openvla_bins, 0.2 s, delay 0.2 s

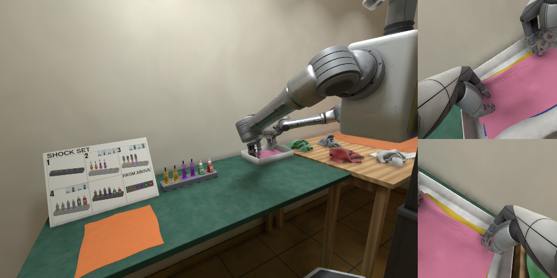R 467 75 1391, 5 100 5, -43 -3 90, 0, tips 18 45 132, 18 57 134, 7 48 68, -11 47 61. L 327 116 1281, 20 97 15, 43 5 -90, 7, tips 16 -34 134, 17 -67 135, 7 -47 81, -11 -44 71. Base. Camera 482, -6 -97 -25

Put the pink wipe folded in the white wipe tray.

128 128 128 128 128 128 23 128 126 128 127 130 129 128 128 132 128 128 129 128 128 128 128 128 128 19 128 128 128 128 128 128 128 128 128 128 128 128 128 128 128
